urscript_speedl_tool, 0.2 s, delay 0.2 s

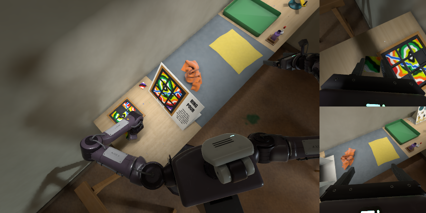R 590 809 536, -23 73 64, 94 -2 35, 110. L -278 1174 188, -44 89 -8, -21 -1 98, 47. Base. Camera 1251, -5 95 32, 100 5 0

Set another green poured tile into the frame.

speedl(in_tool([0.000, 0.000, 0.000, 0.00, 0.00, 0.00]), a=5) # right
rq_move(0) # right
speedl(in_tool([0.055, 0.150, 0.015, -0.34, 0.02, 0.64]), a=5) # left
rq_move(157) # left
set_base([0.000, 0.000, 0.00])
